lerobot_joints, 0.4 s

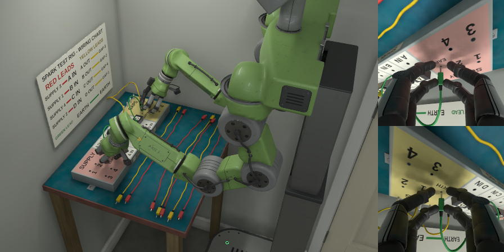R joints 7 -21 66 73 54 -111 -89, 562 -175 75, 44 26 -86, -54 84 -3, 18, tips 18 -17 146, 18 17 146, -18 11 144, -18 -11 144. L joints 0 -24 69 71 49 -108 -84, 559 132 75, 44 -26 -86, 53 85 2, 19, tips 18 17 146, 18 -17 146, -18 -12 145, -18 11 144. Torso joints 702. Base. Camera -68 1014 1092, 27 -72 -64, -93 -36 2
{"right_j1.pos": 6.5, "right_j2.pos": -21.4, "right_j3.pos": 65.7, "right_j4.pos": 72.6, "right_j5.pos": 53.8, "right_j6.pos": -110.9, "right_j7.pos": -89.0, "right_grip.pos": 15, "right_thumb_x.pos": 18.4, "right_thumb_y.pos": -17.1, "right_thumb_z.pos": 146.4, "right_index_x.pos": 18.4, "right_index_y.pos": 17.3, "right_index_z.pos": 146.4, "right_middle_x.pos": -18.4, "right_middle_y.pos": 11.4, "right_middle_z.pos": 144.5, "right_ring_x.pos": -18.4, "right_ring_y.pos": -11.5, "right_ring_z.pos": 144.1, "left_j1.pos": -0.2, "left_j2.pos": -23.9, "left_j3.pos": 68.8, "left_j4.pos": 71.2, "left_j5.pos": 49.1, "left_j6.pos": -107.5, "left_j7.pos": -84.2, "left_grip.pos": 15, "left_thumb_x.pos": 18.4, "left_thumb_y.pos": 17.4, "left_thumb_z.pos": 146.5, "left_index_x.pos": 18.4, "left_index_y.pos": -17.4, "left_index_z.pos": 146.3, "left_middle_x.pos": -18.4, "left_middle_y.pos": -11.7, "left_middle_z.pos": 145.0, "left_ring_x.pos": -18.4, "left_ring_y.pos": 11.1, "left_ring_z.pos": 143.7, "t1.pos": 701.6, "forward.pos": 0.0, "left.pos": 0.0, "turn_left.pos": 0.0}

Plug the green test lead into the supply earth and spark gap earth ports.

{"right_j1.pos": 6.1, "right_j2.pos": -20.5, "right_j3.pos": 64.6, "right_j4.pos": 71.9, "right_j5.pos": 52.8, "right_j6.pos": -109.6, "right_j7.pos": -89.5, "right_grip.pos": 15, "right_thumb_x.pos": 18.4, "right_thumb_y.pos": -17.2, "right_thumb_z.pos": 146.4, "right_index_x.pos": 18.4, "right_index_y.pos": 18.0, "right_index_z.pos": 146.2, "right_middle_x.pos": -18.4, "right_middle_y.pos": -3.2, "right_middle_z.pos": 137.7, "right_ring_x.pos": -18.4, "right_ring_y.pos": 3.0, "right_ring_z.pos": 137.5, "left_j1.pos": -0.8, "left_j2.pos": -23.0, "left_j3.pos": 67.6, "left_j4.pos": 70.7, "left_j5.pos": 47.9, "left_j6.pos": -106.0, "left_j7.pos": -84.8, "left_grip.pos": 15, "left_thumb_x.pos": 18.4, "left_thumb_y.pos": 17.6, "left_thumb_z.pos": 146.5, "left_index_x.pos": 18.4, "left_index_y.pos": -17.6, "left_index_z.pos": 146.4, "left_middle_x.pos": -18.4, "left_middle_y.pos": 3.1, "left_middle_z.pos": 138.2, "left_ring_x.pos": -18.4, "left_ring_y.pos": -3.2, "left_ring_z.pos": 137.3, "t1.pos": 701.6, "forward.pos": 0.1, "left.pos": 0.0, "turn_left.pos": 0.0}
